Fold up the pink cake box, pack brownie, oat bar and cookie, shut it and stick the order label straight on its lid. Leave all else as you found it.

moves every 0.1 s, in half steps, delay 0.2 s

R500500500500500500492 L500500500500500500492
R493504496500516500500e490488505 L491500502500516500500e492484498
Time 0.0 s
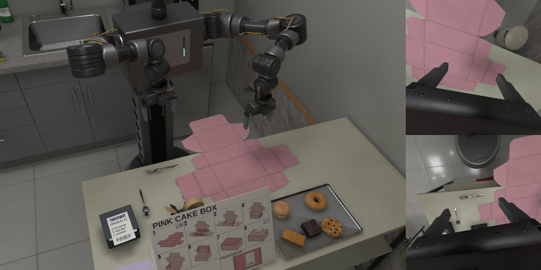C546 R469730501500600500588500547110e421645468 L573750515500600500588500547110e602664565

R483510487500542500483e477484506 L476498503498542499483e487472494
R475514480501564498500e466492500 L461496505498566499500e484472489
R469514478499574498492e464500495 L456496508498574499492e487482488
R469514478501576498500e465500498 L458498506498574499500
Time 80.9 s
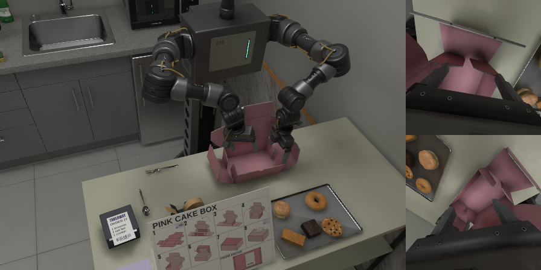C546 R554751477537593507409535524094e469668469 L597775496501600498534498406104e639675529

R447490509492446479500
R446492507492448479507
R444498504494450477500
R441510501496456478500e425522521
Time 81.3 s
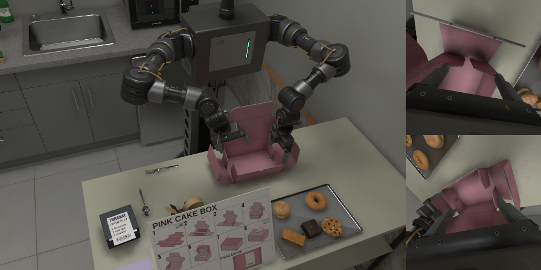C546 R544749479546587517413548490110e452671472 L597775496501600498534498406104e639675529

R440540492501472477500
R441568487504488478500
R458592487505498483500
R480594492503500489500
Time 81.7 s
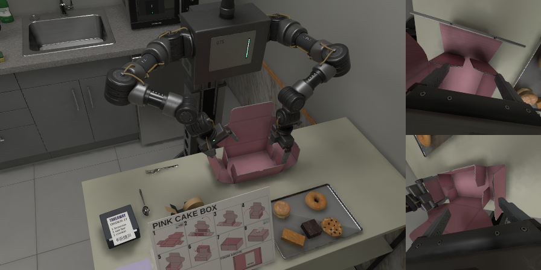C546 R533755478554580526424560473110e438678476 L597775496501600498534498406104e639675529

R495572496502500494500
R502540499
R502514499
hold
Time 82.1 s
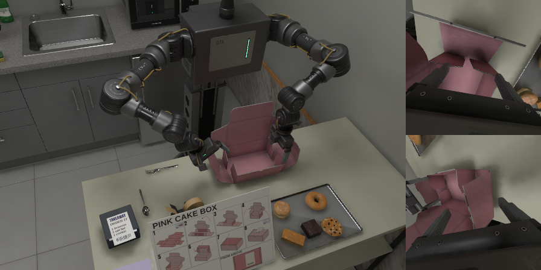C546 R530768477558576528428564474110e435688477 L597775496501600498534498406104e639675529

hold
R500500500
hold
L499510502
L499512502502500501500
L499512504504500501497
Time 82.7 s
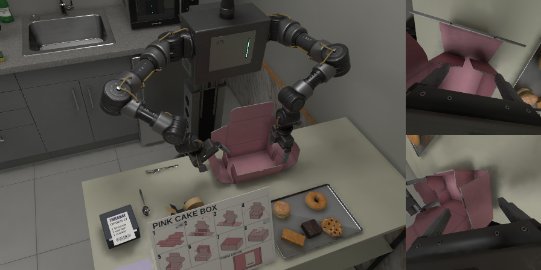C546 R530769477558577528428564474110e435688477 L597775496501600498534498406104e639675529

L498514508
L497514510
L497514511506500502497
L497514511506500502494
L497514511
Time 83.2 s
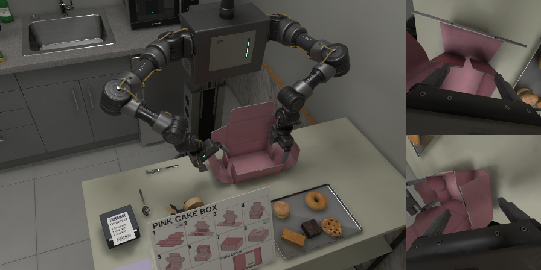C546 R530769477558577528428564474110e435688477 L597775497501600499534498406099e639675529

L497514510505500504497
hold
hold
hold
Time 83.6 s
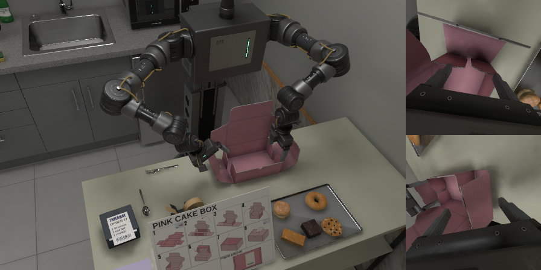C546 R530769477558577528428564474110e435688477 L597775498500600500535500406093e640675529

R509524513500504500500 L498514506
R519546529500508500500e512524495 L498514508
R530554534
R535540521 L498514506504500501500
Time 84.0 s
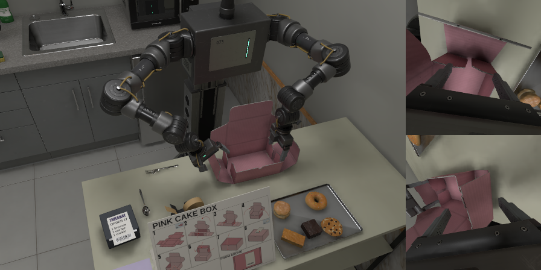C546 R531773480558577526427564475110e436691476 L596775498500600500535500406092e640675529

R534518512 L500514506
R529498507
R525480506501500496500
R524472505502500492500
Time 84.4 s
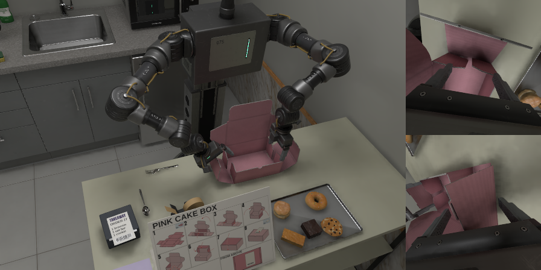C546 R537777483559577526427564476110e442694474 L596775498500600500535500406092e640675529

R527468508503500490500
R531468509502500492500
R534472510502500494500
R538476511502500494500
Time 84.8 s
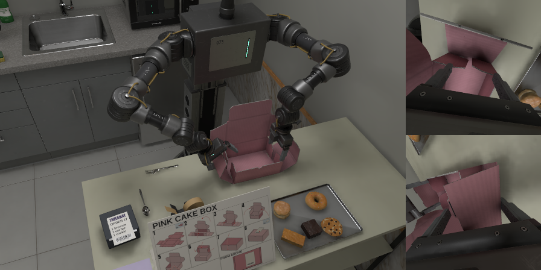C546 R541772484562574526430567477110e442693474 L596775498500600501535501406092e640675529

R544478513502500494500
R544482513502500494497
R531488509
R516496503502500494486 L499514504
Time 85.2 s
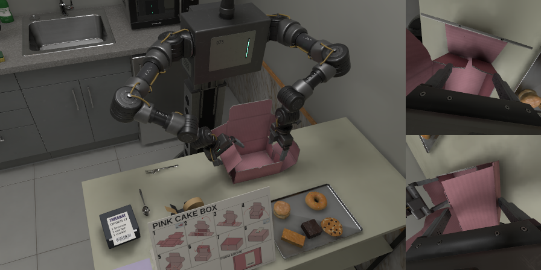C546 R548768486565571527432570478110e447693472 L596775499500600501535501406092e640675529

R499508498
R489514495501500496481
R485518493
R489516495500500500485
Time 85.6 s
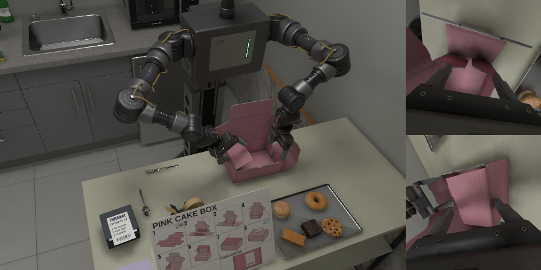C546 R550768487566570527434572478081e446694472 L597775499500600501535501406092e640675529

R493514496498500506500
R499512498497500511496e524484490
R502512499495500524500
R506516502492498535500
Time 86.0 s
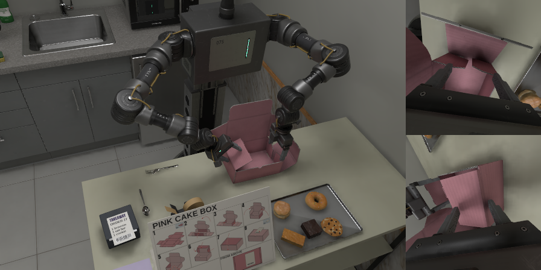C546 R548770486565571527433570478063e446694472 L596775498500600501535501406092e640675529

R506520502488498540500
R506526500487498542500
R504532499487500542500
R502536499487500542495
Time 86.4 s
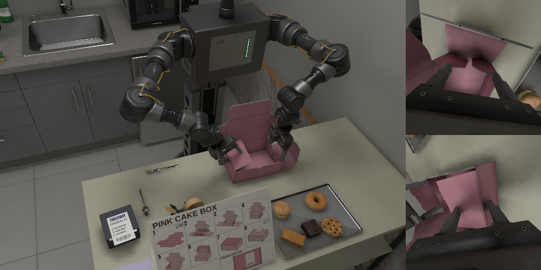C546 R549774487546586522418551473062e461687468 L596775498500600501535501406092e639675529

R501540498487500542500
R499542498489500538489
R497540497490500534500
R492540498491500529488
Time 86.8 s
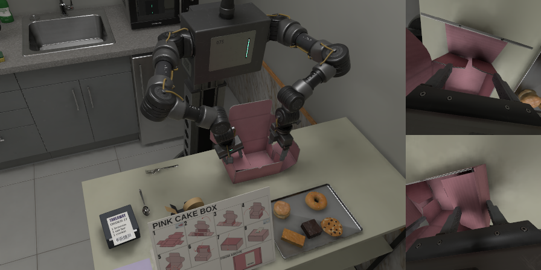C546 R549780486522596515408525470052e480684467 L596775499500600501535501406092e640675529

R489536497493500525500
R489534497494500521490e554506508
R485528493494500519486e544502507
R485524493497500516490
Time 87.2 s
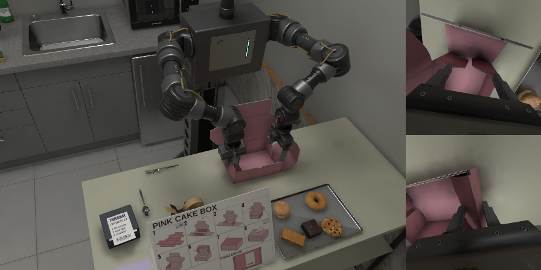C546 R547786486506599510405509470035e493684468 L596775499500600501535501406092e639675529

R484522499509500513490
R484518504522500511493
R487514509532500512495
R489508509532500512500
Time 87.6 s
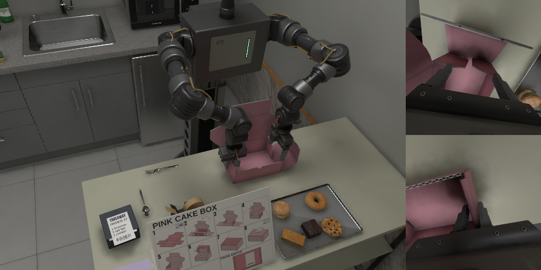C546 R545789486496599513405501469019e497685469 L596775499500600501535501406092e640675529

R491506508522500509500
hold
hold
hold
